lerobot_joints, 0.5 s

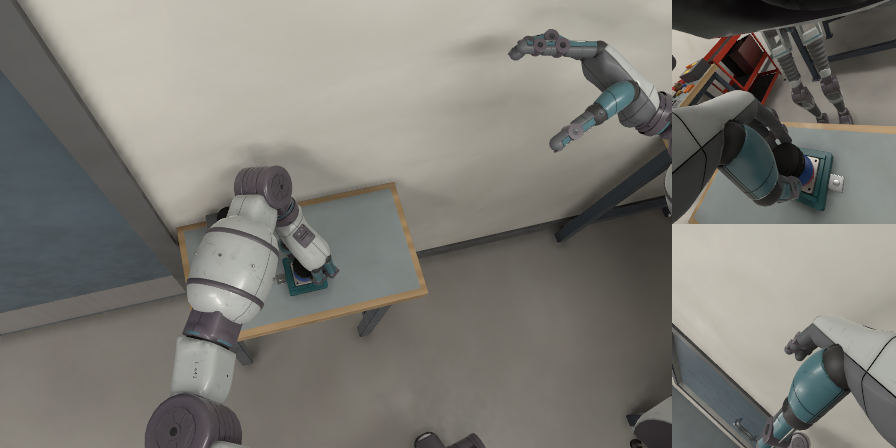R joints 30 51 10 128 -90 42 -113, 570 -242 609, 16 99 -5, 96 -15 23, 119, tips 21 -14 152, 30 130 154, 6 130 155. L joints 73 29 -71 77 101 -101 -108, 636 99 84, 1 -1 -100, 90 43 0, 47, tips 23 -23 153, 34 -91 155, 9 -90 154. Torso joints 552. Camera 341 266 1284, 27 -21 -94, -48 -88 6
{"right_j1.pos": 30.2, "right_j2.pos": 51.4, "right_j3.pos": 10.3, "right_j4.pos": 127.6, "right_j5.pos": -90.0, "right_j6.pos": 41.6, "right_j7.pos": -113.0, "right_grip.pos": 100, "right_thumb_x.pos": 21.3, "right_thumb_y.pos": -13.6, "right_thumb_z.pos": 151.9, "right_index_x.pos": 29.9, "right_index_y.pos": 129.6, "right_index_z.pos": 153.6, "right_middle_x.pos": 5.8, "right_middle_y.pos": 130.2, "right_middle_z.pos": 154.5, "left_j1.pos": 72.8, "left_j2.pos": 29.2, "left_j3.pos": -71.1, "left_j4.pos": 77.1, "left_j5.pos": 100.5, "left_j6.pos": -100.6, "left_j7.pos": -108.1, "left_grip.pos": 39, "left_thumb_x.pos": 23.1, "left_thumb_y.pos": -23.3, "left_thumb_z.pos": 153.2, "left_index_x.pos": 34.0, "left_index_y.pos": -91.2, "left_index_z.pos": 154.6, "left_middle_x.pos": 8.6, "left_middle_y.pos": -90.0, "left_middle_z.pos": 154.3, "t1.pos": 552.2}

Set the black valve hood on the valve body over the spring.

{"right_j1.pos": 30.3, "right_j2.pos": 51.4, "right_j3.pos": 10.3, "right_j4.pos": 127.8, "right_j5.pos": -90.2, "right_j6.pos": 41.6, "right_j7.pos": -112.8, "right_grip.pos": 100, "right_thumb_x.pos": 21.2, "right_thumb_y.pos": -13.5, "right_thumb_z.pos": 151.9, "right_index_x.pos": 30.0, "right_index_y.pos": 129.5, "right_index_z.pos": 153.6, "right_middle_x.pos": 5.7, "right_middle_y.pos": 130.2, "right_middle_z.pos": 154.5, "left_j1.pos": 68.3, "left_j2.pos": 35.4, "left_j3.pos": -66.1, "left_j4.pos": 84.1, "left_j5.pos": 100.0, "left_j6.pos": -85.4, "left_j7.pos": -83.2, "left_grip.pos": 49, "left_thumb_x.pos": 22.0, "left_thumb_y.pos": -18.5, "left_thumb_z.pos": 153.2, "left_index_x.pos": 33.9, "left_index_y.pos": -96.1, "left_index_z.pos": 154.6, "left_middle_x.pos": 8.6, "left_middle_y.pos": -97.7, "left_middle_z.pos": 154.2, "t1.pos": 552.1}
